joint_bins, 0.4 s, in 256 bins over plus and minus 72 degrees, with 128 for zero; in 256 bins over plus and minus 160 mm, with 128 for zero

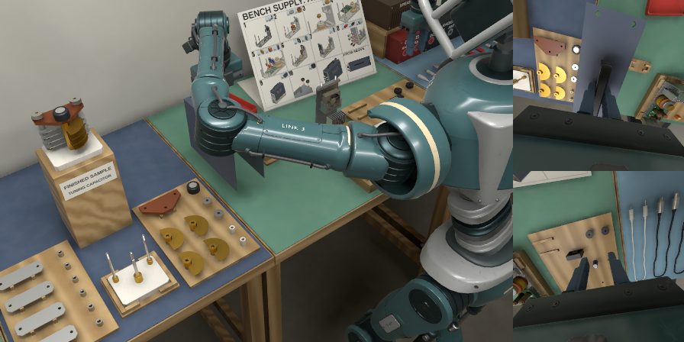R joints 94 58 -91 91 -88 92 -147, 494 -333 157, 0 0 -100, 0 -100 0, 35. L joints 108 54 -98 87 100 -97 33, 499 324 234, 0 0 -100, 0 -100 0, 14. Torso joints 443. Base. Camera -459 839 1001, 63 -40 -67, -57 -82 -4

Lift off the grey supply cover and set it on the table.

128 128 128 128 128 128 128 82 121 131 124 131 124 138 127 0 129 128 128 128
